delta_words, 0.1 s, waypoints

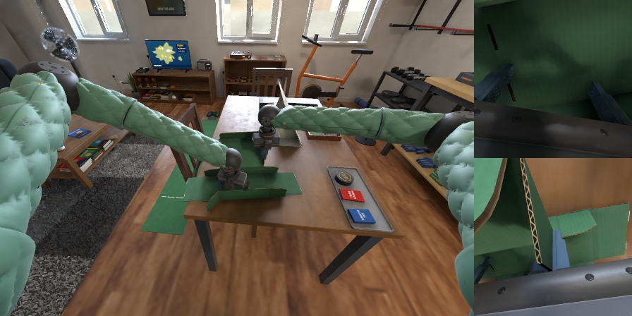R 123 522 620, -1 100 3, 100 0 8, 2. L -14 621 506, 5 99 16, 95 0 -32, 110. Base. Head 0 40. Camera 637, 0 65 76, 100 0 0

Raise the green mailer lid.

R right 1 down 12 near 23 tipaway 3 ccw 1 close 2 L left 1 down 7 away 2 ccw 1 B500500500 E499500
